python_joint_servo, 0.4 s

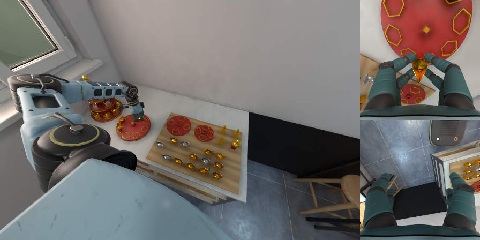R joints 140 103 -116 134 -80 113 126, 300 -368 1121, 0 0 -100, 0 100 0, 112, tips 19 -66 131, 19 66 131, -19 66 131, -19 -66 131. L joints 57 90 -89 91 -90 59 51, 354 533 857, 0 -1 -100, 64 76 -1, 15, tips 19 16 131, 19 -15 131, -19 -16 131, -19 15 130. Torso joints 761. Base. Head 36 52. Camera 113 44 1454, 50 36 -79, 59 -81 0
right.servo_j([2.449, 1.792, -2.021, 2.342, -1.399, 1.979, 2.200])
right.gripper.move(0.112)
right.move_thumb(0.019, -0.066, 0.131)
right.move_index(0.019, 0.066, 0.131)
right.move_middle(-0.019, 0.066, 0.131)
right.move_ring(-0.019, -0.066, 0.131)
left.servo_j([1.001, 1.577, -1.545, 1.592, -1.573, 1.028, 0.884])
left.gripper.move(0.015)
left.move_thumb(0.019, 0.016, 0.131)
left.move_index(0.019, -0.015, 0.131)
left.move_middle(-0.019, -0.016, 0.131)
left.move_ring(-0.019, 0.015, 0.130)
torso.move(0.761)
base.move(0.000, 0.000, 0.000)
head.move(0.627, 0.907)

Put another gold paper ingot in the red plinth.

right.servo_j([2.448, 1.792, -2.022, 2.342, -1.400, 1.978, 2.200])
left.servo_j([1.004, 1.416, -1.593, 1.037, -1.329, 1.028, 0.571])
left.gripper.move(0.013)
left.move_thumb(0.019, 0.015, 0.131)
left.move_index(0.019, -0.014, 0.130)
left.move_ring(-0.019, 0.014, 0.131)
head.move(0.626, 0.908)
